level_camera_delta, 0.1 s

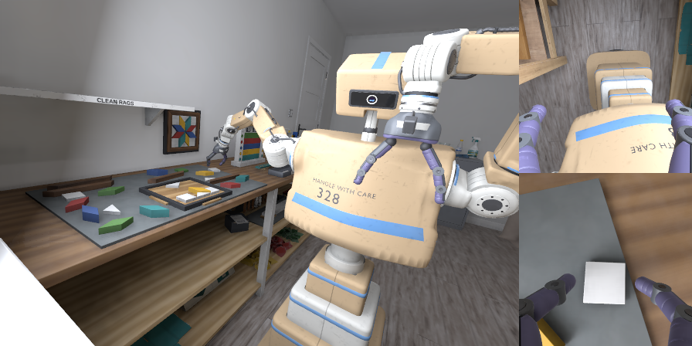R -229 312 1367, -32 86 39, 76 -1 65, 65, tips 0 -41 146, 0 41 146. L 295 112 466, 0 100 0, -83 0 55, 126, tips 0 75 146, 0 -74 147. Base. Camera 1145, 3 24 97, 99 -11 0

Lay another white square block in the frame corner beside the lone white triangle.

R499504500500500500499t500500500i500500500 L500500500 B500500500
